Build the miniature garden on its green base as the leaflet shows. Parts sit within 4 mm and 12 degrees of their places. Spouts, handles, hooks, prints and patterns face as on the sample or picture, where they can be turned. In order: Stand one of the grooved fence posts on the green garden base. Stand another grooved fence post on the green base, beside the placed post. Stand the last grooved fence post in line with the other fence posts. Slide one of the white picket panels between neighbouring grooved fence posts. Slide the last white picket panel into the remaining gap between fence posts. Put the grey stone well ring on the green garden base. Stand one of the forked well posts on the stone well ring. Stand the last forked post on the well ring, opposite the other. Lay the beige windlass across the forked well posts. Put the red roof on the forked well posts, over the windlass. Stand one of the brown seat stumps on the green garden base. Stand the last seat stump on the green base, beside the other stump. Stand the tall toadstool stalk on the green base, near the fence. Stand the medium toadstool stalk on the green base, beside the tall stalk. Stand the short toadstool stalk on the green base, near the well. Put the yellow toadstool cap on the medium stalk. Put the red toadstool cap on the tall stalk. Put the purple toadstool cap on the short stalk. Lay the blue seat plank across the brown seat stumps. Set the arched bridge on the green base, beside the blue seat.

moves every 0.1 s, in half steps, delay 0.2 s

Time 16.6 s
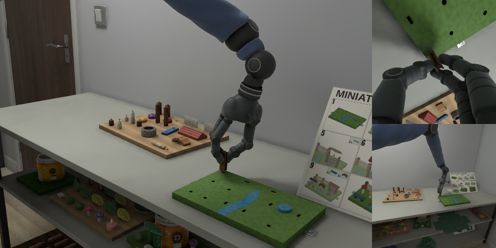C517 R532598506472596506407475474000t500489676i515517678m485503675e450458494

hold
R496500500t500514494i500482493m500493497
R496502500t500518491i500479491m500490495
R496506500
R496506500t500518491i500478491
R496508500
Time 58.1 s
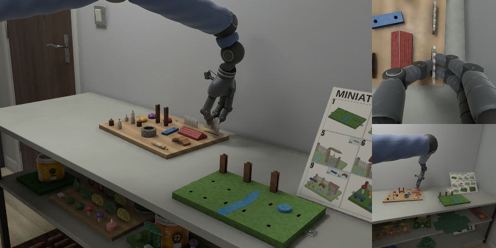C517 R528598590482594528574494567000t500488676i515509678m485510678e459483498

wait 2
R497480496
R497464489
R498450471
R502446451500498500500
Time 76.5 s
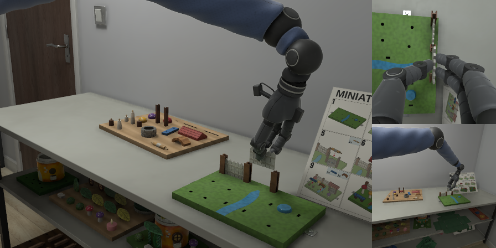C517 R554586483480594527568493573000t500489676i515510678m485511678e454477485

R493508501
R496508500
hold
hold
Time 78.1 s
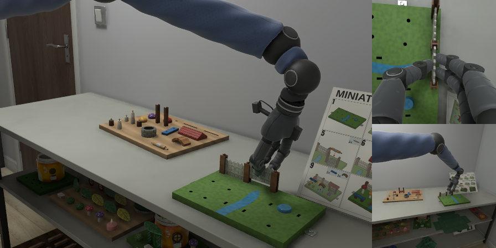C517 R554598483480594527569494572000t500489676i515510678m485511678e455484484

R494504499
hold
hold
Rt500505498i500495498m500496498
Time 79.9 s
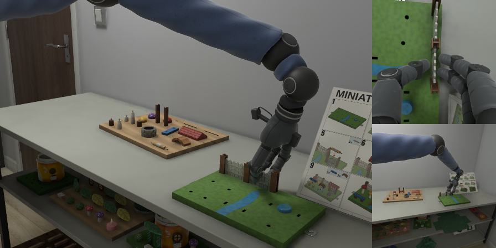C517 R554601483480594527569494572015t500480677i515518678m485518678e455485484

R490464506t500490500i500510500m500510500
R483450518499500497500t500482500i500518500m500518500
R474448527499498497500t500479500i500521500m500521500
R469452531499496497500i500516500m500516500
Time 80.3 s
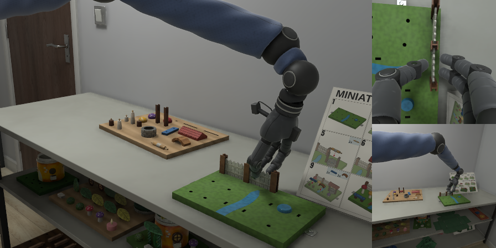C517 R553595485481594527569493572032t500472677i515526678m485526678e453481482

R467464534497496498500
R466472536
R464472535498498499500e485468489
R457472545497496496500e476450486
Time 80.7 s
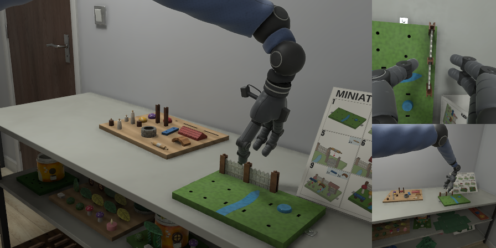C517 R547587492482595525567493574062t500457677i515542678m485542678e448471477

R442468562496494495500e469442485
R433470575496492495500e470454481
R430476580497492494500e473466478
R430484580496492495500
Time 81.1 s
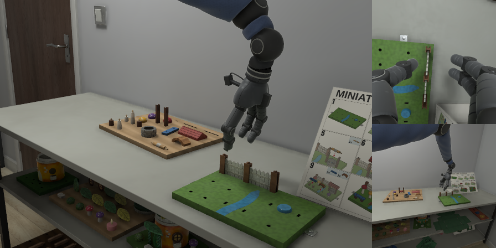C517 R536582504485596521564493577062t500457677i515542678m485542678e440457471

R428488579494494494500
R428490579494494494500
R429490582496492495500
R429494582496492495500
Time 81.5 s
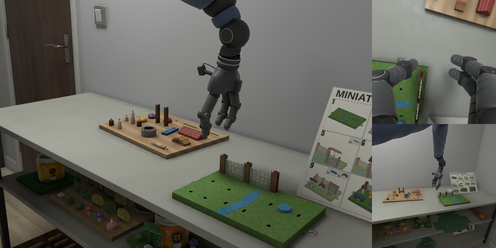C517 R521580521489598516560494580062t500457677i515542678m485542678e434450466

R430496580496492495500e501492507
R428496579496492495500
R428498579496492495500
R427500581496494495500
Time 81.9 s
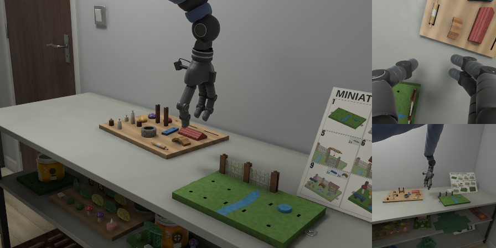C517 R507579539492599511554495584062t500457677i515542678m485542678e432447466

R428502579495494497500e519508524
R428506579495492497500e523508533
R428510579494492494500
R428512579494492494500
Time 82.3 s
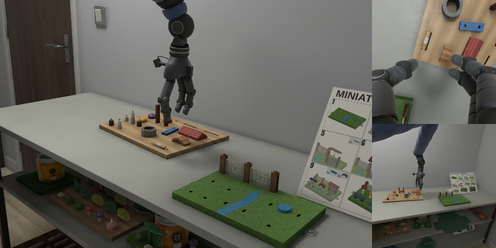C517 R492581556495600506550497587062t500457677i515542678m485542678e435447471

R429518577495492497500
R438524570497494498500e534524549
R449530558497496498500
R460532542497496498500
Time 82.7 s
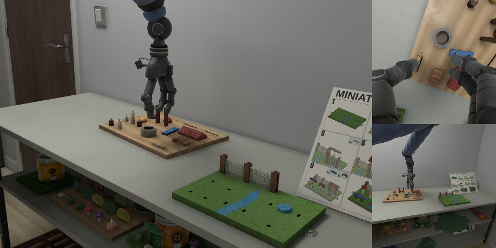C517 R478586573499600501545500589062t500457677i515542678m485542678e441450481

R472532526
R482526515
R492518507
R496508503501498498500
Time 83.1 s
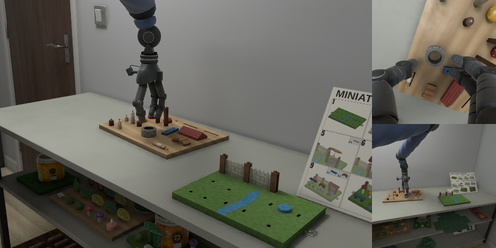C517 R472593579500600499543501590062t500457677i515542678m485542678e446454488

R497502498
hold
hold
hold
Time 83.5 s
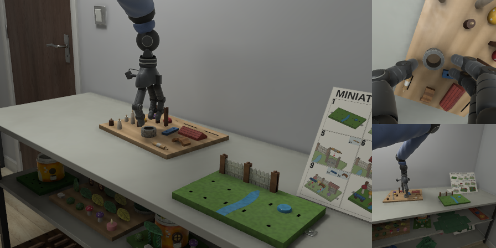C517 R471595580500600499542501591062t500457677i515542678m485542678e446455488

hold
hold
R499496497
hold
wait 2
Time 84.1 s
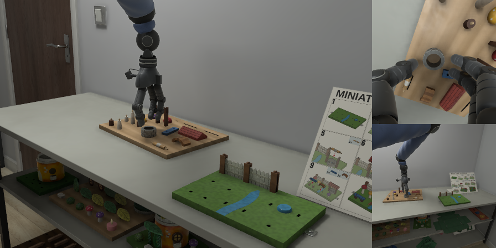C517 R472594579500600499542501591062t500457677i515542678m485542678e446455487

R498508499
R499518497
R499528497
R499530497
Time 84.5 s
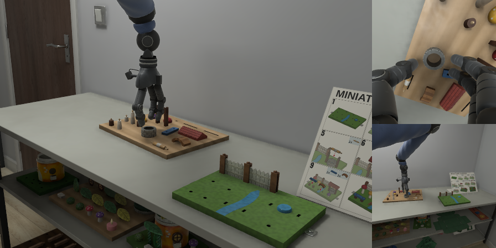C517 R472596579500600499542501591062t500457677i515542678m485542678e447457488

R497526498
R497520498e509516505
R497512501e507512504
R498506499500502500500e505510503
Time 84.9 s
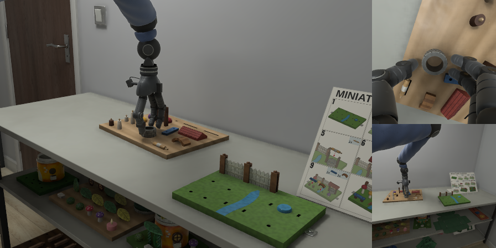C517 R472603579500600499542501591062t500457677i515542678m485542678e449461489

R497502498
hold
Rt500504500i500496500m500496500
Rt500505500i500495500m500495500
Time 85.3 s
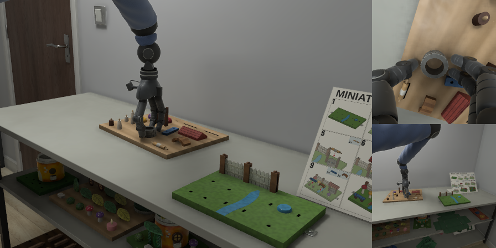C517 R472604579500600499543501590062t500457677i515542678m485542678e449461489

Rt500505500i500495500
Rt500505500i500495500m500495500
Rt500505500i500495500m500495500
Rt500505500i500495500m500495500
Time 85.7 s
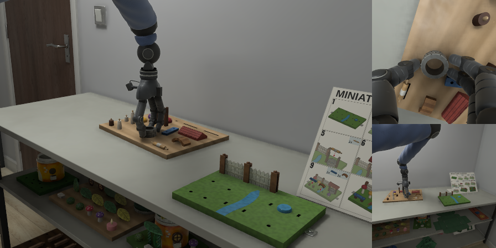C517 R472604579500600499543501590053t500462677i515537678m485537678e449461489

Rt500506500i500495500m500495500
Rt500500499i500499500m500495500
Rt500505498i500497499m500498499
Rt500509497i500493498m500495498
Rt500514497i500491498m500493498
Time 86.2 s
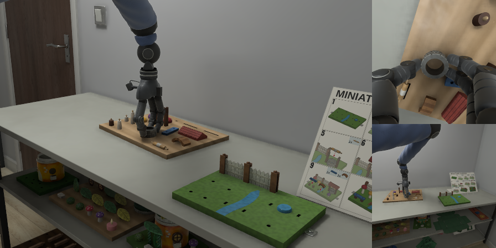C517 R472604579500600499543501590047t500464677i515534679m485533678e449461489

R498490499i500491498m500492498
R498484499
R497478501i500490498m500491498
R496474500
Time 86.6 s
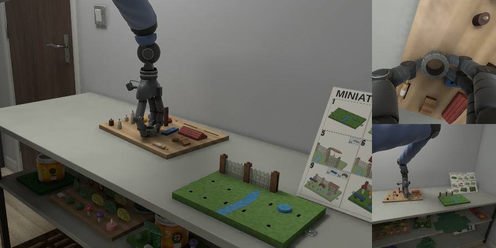C517 R472604579500600499543501590044t500467676i515534678m485533678e449460489

R498474499
R498478499
hold
hold
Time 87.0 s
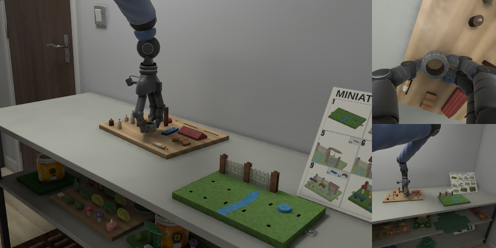C517 R472599579500600499543501590044t500467676i515534678m485533678e448458488

hold
R500480496
R506466490
R516456475
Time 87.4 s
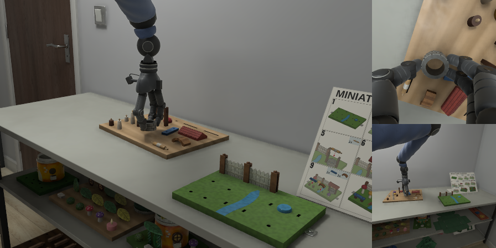C517 R472598579500600499543501590044t500467676i515534678m485533678e447457487

R529456457500498500500
R541458438e472472464
R552464424e469470465
R558470418e471474466
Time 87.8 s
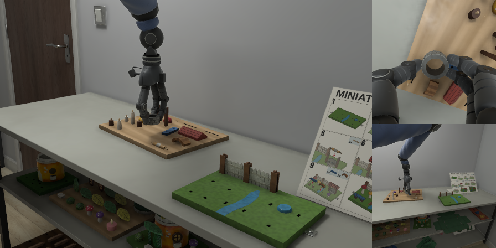C517 R477590572500600500542500591044t500467676i515534678m485533678e442451480

R559476416500498500500e475482470
R559482416e479484477
R560486414e481486480
R560488414
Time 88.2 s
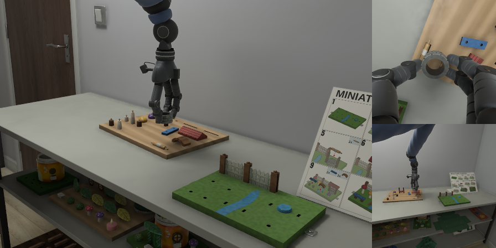C517 R490585554499600500542500591044t500467676i515534678m485533678e435446473

R558490413498498499500
R559492416
R560492414
R560494414e501502498
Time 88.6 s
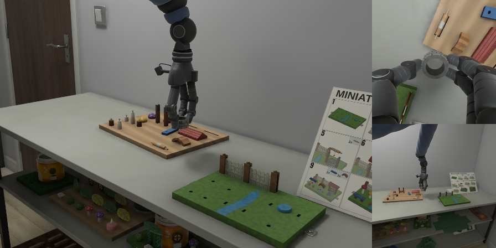C517 R503583536499600500541501591044t500467676i515534678m485533678e431443469

R560494414499498497500e503504502
R560496414e510512503
R558496413e513518505
R558498413e518522508
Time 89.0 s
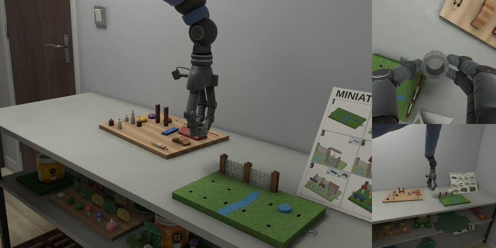C517 R517582517499600500540500592044t500467676i515534678m485533678e431443468

R558500413498498499500e522526510
R560500414e525530512
R559502416e529534514
R560502414e531540515
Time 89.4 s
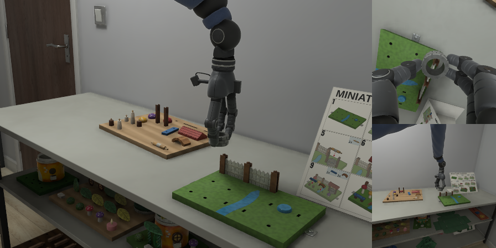C517 R530583498498600500539501592044t500467676i515534678m485533678e434446470

R558504413501498498500e536548518
R558506413
R557510415
R557514415
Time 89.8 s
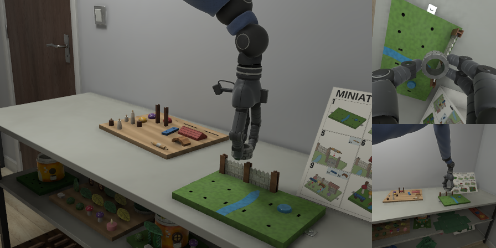C517 R544584480498600501538500592044t500467676i515534678m485533678e439454472

R554520416498498499500
R547524428
R537526443
R525526459
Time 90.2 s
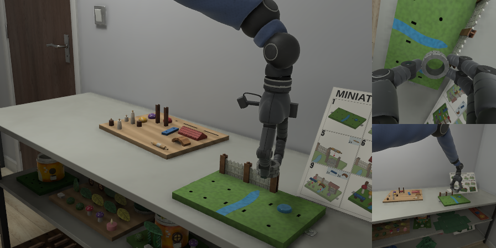C517 R557588462498600501537500593044t500467676i515534678m485533678e447467477

R513526473
R503522486
R498514495
hold
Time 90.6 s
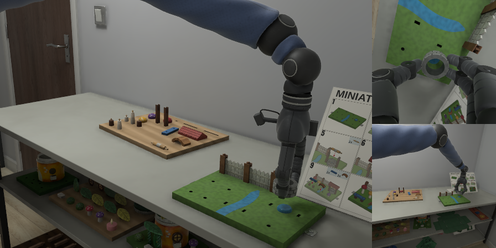C517 R562595454498600501538500593044t500467676i515534678m485533678e451477479

R495500502
hold
hold
R495500502
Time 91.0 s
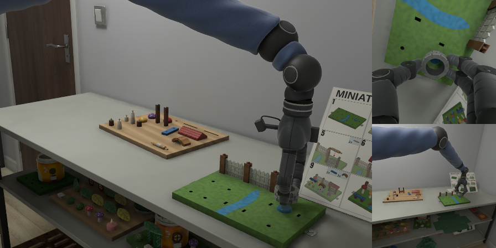C517 R563596453499600500538500593044t500467676i515534678m485533678e451478479

R495506502
R495512502
R494514503
R494512503
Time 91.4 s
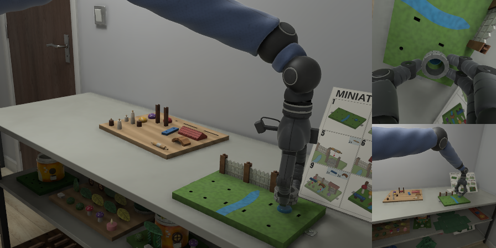C517 R563598454499600500537500593044t500467676i515534678m485533678e451479479

R495506502
R495502502
R495502502
R495504502
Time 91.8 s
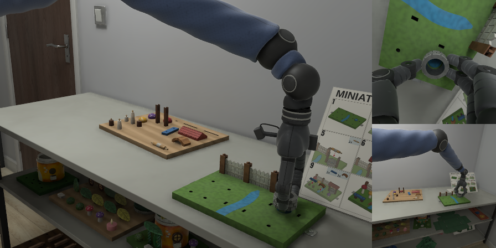C517 R563601454498600500537500593044t500467676i515534678m485533678e452481478

R496504500
R494504499
R493504501
R493502501
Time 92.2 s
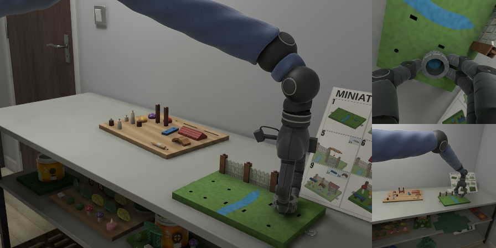C517 R563603454499600500537500593044t500467676i515534678m485533678e452482478

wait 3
Rt500506499i500495499m500496499
Rt500499500i500499500m500499500
Rt500498500i500502500m500502500
Rt500497500i500503500m500503500
Rt500497500i500504500m500504500
Rt500494500i500506500m500506500
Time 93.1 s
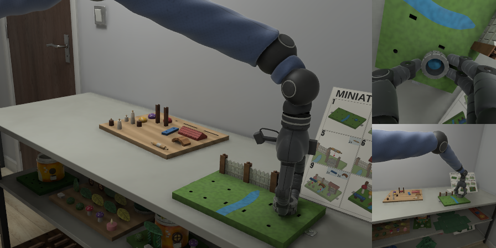C517 R563604454499600500537500593047t500465677i515535678m485534678e452482478

Ri500504500
hold
hold
hold
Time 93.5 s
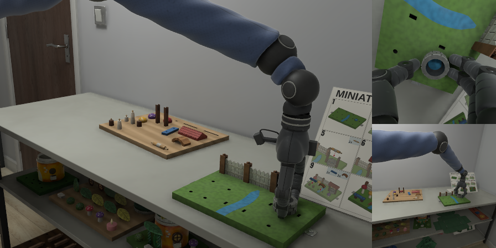C517 R563604454499600500537500593059t500459676i515540678m485540678e452482478

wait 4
R492494502
hold
hold
hold
R493480505t500504500i500496500m500496500
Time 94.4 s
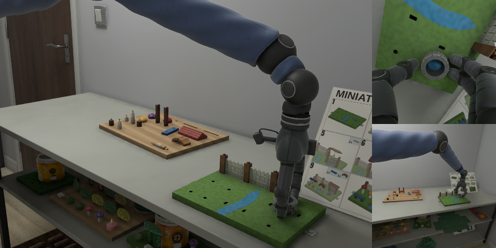C517 R562604454499600500537500593059t500459676i515540678m485540678e452482478

R491462509500498500500t500512500i500488500m500489500
R486442522500492500500i500488500m500489500
R477434537500486500500t500512500i500488500m500489500
R464434560500478500500t500501500i500499500m500500501
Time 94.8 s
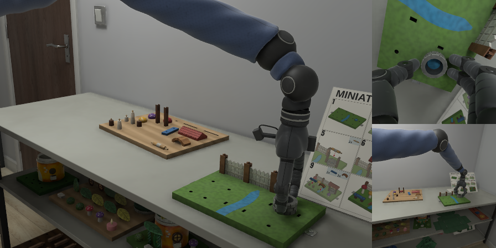C517 R562599455498600500536500593047t500465677i515534678m485534678e450476478

R456440579499470502500t500504499i500497499m500498500e483428522
R450450589499466502500t500503500i500496500m500497500e483428530
R450460593499464502500t500505500m500495500
R447470594501462503500i500496500m500495500
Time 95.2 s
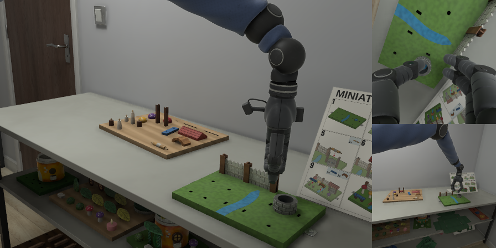C517 R555586469499600499519501598034t500472676i515528678m485529678e444456480

R447474594501462503500t500501500i500499500m500499500
R448478597501462503500t500505499i500496499m500496499
R445482598501464503500t500501500i500499500m500498500
R445486598503464504500t500503499i500497499m500497499
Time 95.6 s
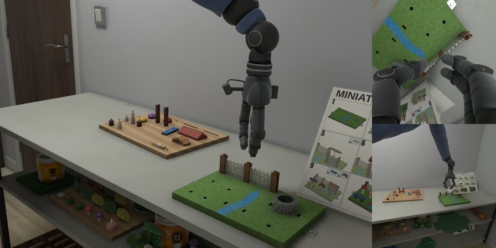C517 R544581490498600497490502600026t500475676i515523678m485525678e439443485

R445486598503462504500t500498501i500501501m500499501
R447488599501462503500e497474546
R447490599501462503500e498476549
R447492599501462503500t500499500e500480546
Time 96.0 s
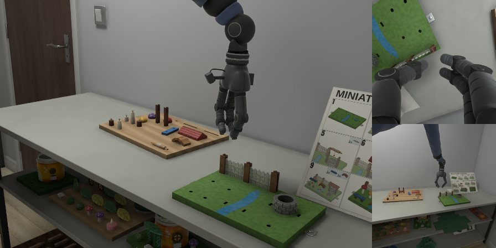C517 R532579511497600496463502593022t500477676i515522678m485522678e435433493

R446494596503462504500e501482547
R446496596503464504500
R445496598503462504500
R445496598501462503500
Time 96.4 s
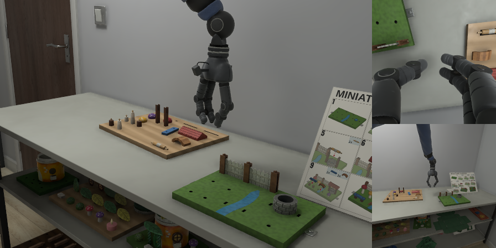C517 R521578533496600495438501579024t500476677i515523679m485522678e434427504

R448494597501462503500
R445496598503462504500e502492561
R445498598503462504500e507502545
R445498598503464504500e515516527
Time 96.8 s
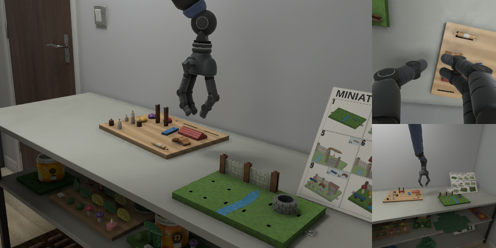C517 R510578554496600494418500558024t500476677i515523679m485522679e432422516

R448500597503464504500e523526515
R448500597503462504500e521524528
R445502598503462504500e524526532
R445500598503462504500e527534529
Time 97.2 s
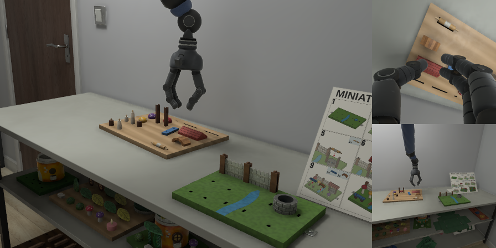C517 R499579576495600493405497533024t500476677i515523679m485522678e434424522

R445502598503462504500e527532538
R445506598502464505500e525534549
R447506594502464505500e523532554
R453508584503468504500e520530550
